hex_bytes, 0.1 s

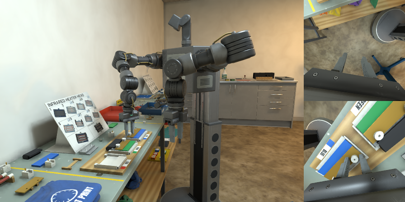R -139 402 1175, -1 100 0, -74 -1 -67, 30. L 94 315 838, 0 100 0, 67 -1 74, 44. Base. Camera 461, 0 18 98, 100 2 0

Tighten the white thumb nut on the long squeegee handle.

7FE7FF8077FF80459DBB480080080080080080099A800800800
